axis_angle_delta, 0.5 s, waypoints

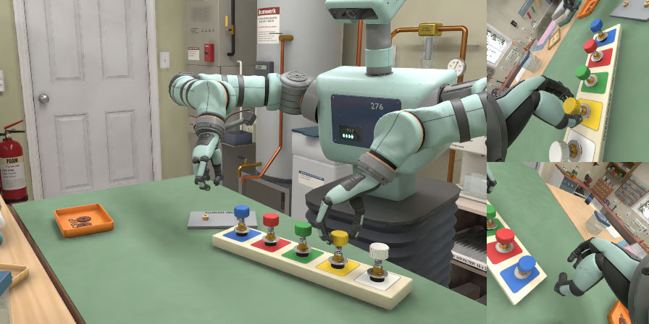R 535 -105 979, -6 17 -98, 96 29 0, 15, tips 14 20 91, 14 59 92, 5 37 62. L 495 171 943, -1 1 -100, -81 59 1, 32, tips 13 -17 104, 20 -62 105, 5 -62 105. Base. Camera 1191 576 1263, -72 -65 -23, -67 74 0

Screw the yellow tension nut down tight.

right position: 0.1 0.0 0.0; gripper: 1.6; thumb: 0.0 -0.1 0.0; index: 0.0 0.0 0.0; middle: 0.0 0.0 0.0
left position: 0.3 0.0 0.1; rotation: 0.00 -0.01 1.00 59.6; gripper: 3.3; thumb: -0.1 0.0 0.0; index: 0.0 0.0 0.0; middle: 0.0 -0.1 0.0
base: 0.0 0.0 0.0
